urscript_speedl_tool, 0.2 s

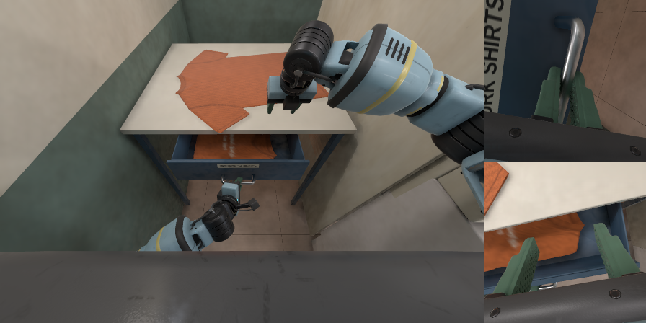R 120 318 424, 0 90 43, 100 0 0, 60. L -11 557 299, 26 47 84, 1 87 -49, 12. Base. Head 0 54. Camera 595, 0 81 58, 100 0 0

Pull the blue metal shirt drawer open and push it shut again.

speedl(in_tool([0.000, 0.000, 0.000, 0.00, 0.00, 0.00]), a=5) # right
rq_move(116) # right
speedl(in_tool([0.034, 0.076, -0.127, 0.00, -0.01, -0.02]), a=5) # left
rq_move(254) # left
set_base([0.000, 0.000, 0.00])
set_head([0.00, 0.00])
